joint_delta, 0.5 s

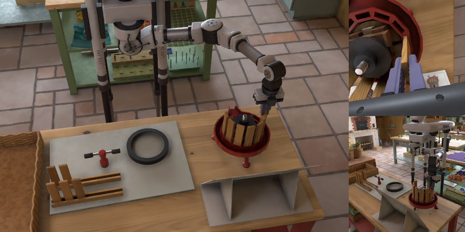R joints -84 99 89 63 82 95 -159, 635 509 207, 0 0 -100, 0 100 0, 9. Torso joints 676. Base. Camera 1698 -50 1439, -66 11 -74, 16 99 0

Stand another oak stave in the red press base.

R499495503503503495499517 B500500500
